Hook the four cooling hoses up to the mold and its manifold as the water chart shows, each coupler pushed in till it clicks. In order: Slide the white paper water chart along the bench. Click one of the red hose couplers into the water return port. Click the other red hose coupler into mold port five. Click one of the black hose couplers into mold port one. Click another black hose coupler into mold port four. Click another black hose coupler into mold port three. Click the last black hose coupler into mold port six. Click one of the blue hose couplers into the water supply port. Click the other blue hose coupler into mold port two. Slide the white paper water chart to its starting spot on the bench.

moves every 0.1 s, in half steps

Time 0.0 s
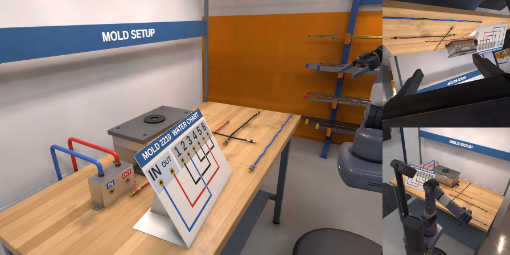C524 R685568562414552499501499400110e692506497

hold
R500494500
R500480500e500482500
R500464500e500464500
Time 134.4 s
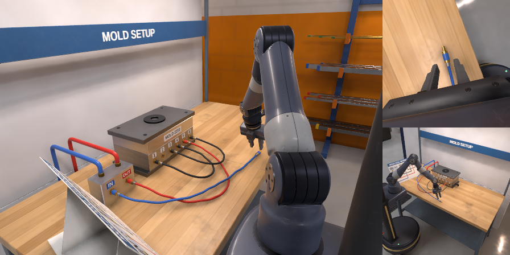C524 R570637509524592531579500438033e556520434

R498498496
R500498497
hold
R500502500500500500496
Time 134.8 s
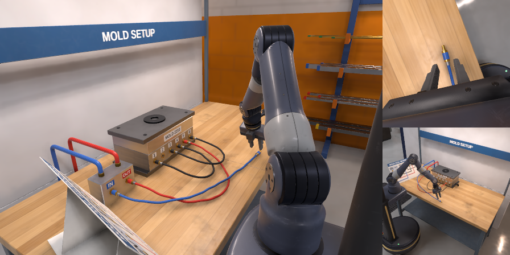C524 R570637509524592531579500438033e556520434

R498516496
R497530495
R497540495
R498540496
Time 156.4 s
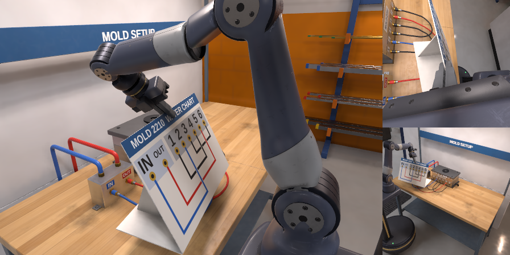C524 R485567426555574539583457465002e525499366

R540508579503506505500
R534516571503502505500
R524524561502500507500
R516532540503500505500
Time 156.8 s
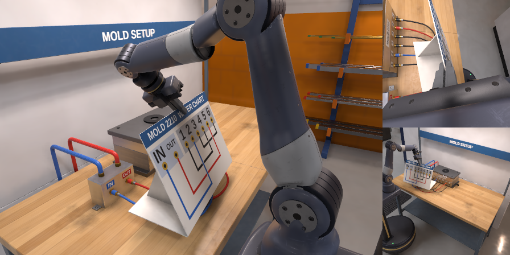C524 R492570442552576540584462462002e526499371

R509536521
R502534507
R502528501497500503532
R501514498
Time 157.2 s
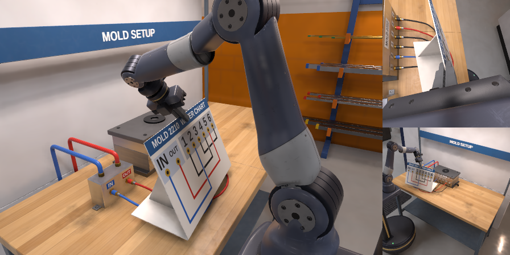C524 R493577445551576541585463461002e525500373

hold
hold
hold
hold
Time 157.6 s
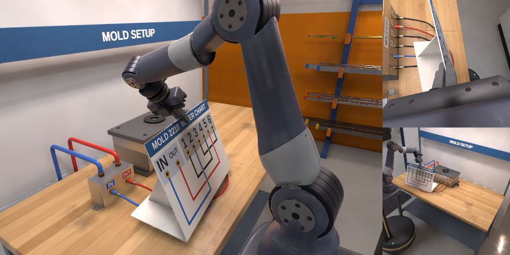C524 R493579445550576540585464461002e525501373

hold
hold
hold
hold
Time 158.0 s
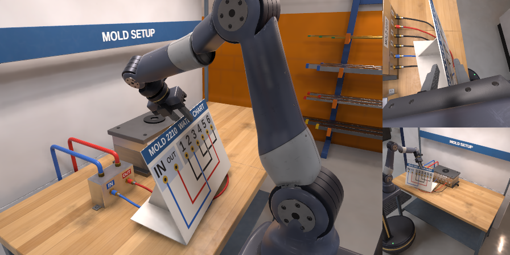C524 R493578445550577540585464461034e525501373

R500496500500500500506
R495482503
R489464506
R485452508
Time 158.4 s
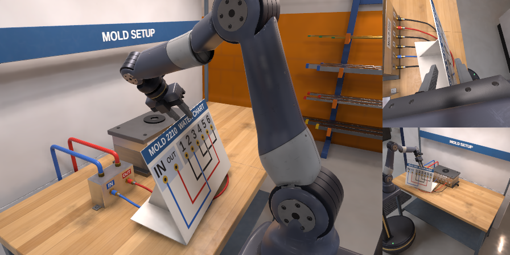C524 R492575446550577540585464461040e525501373

R486448507500500500520
R500446500
R515442492
R523436486
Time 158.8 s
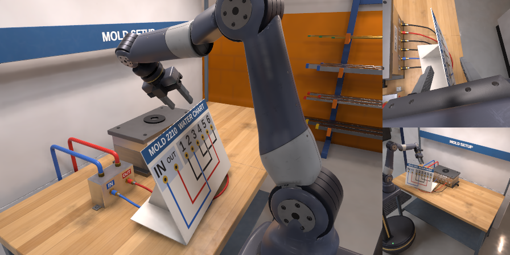C524 R491563446550577540585464462060e527499372

R523434486
R520442489
R518452492
R514464493
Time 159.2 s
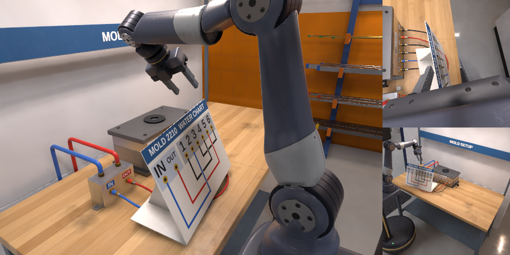C524 R495550443550577540585464462060e532497368

R511474494
R508486497
hold
hold
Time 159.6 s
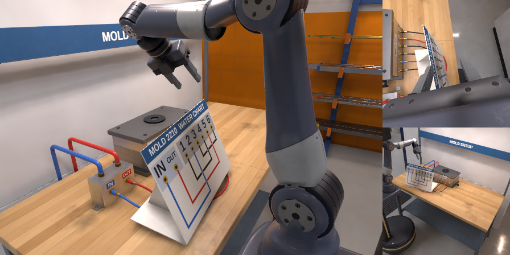C524 R497547442551576540585464461060e534496367

R500500500
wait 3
R500500500
hold
R501500498
hold
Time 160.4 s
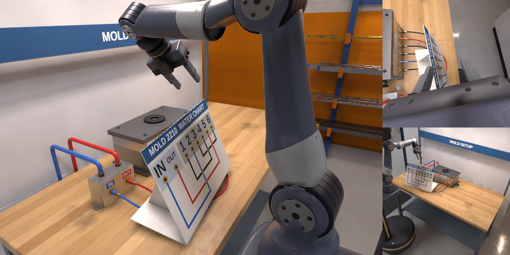C524 R497547442551576540585464461060e533496367

hold
hold
hold
hold
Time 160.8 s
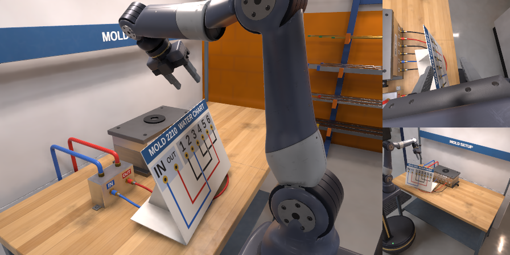C524 R497547442551576540585464461060e533496367

hold
hold
hold
hold
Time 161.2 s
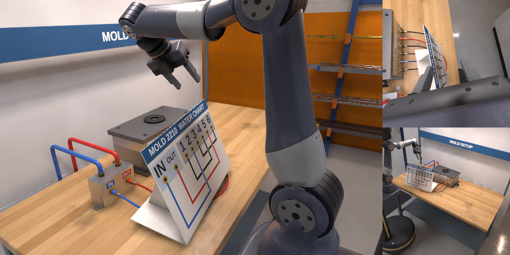C524 R497547442551576540585464461060e533496367

done
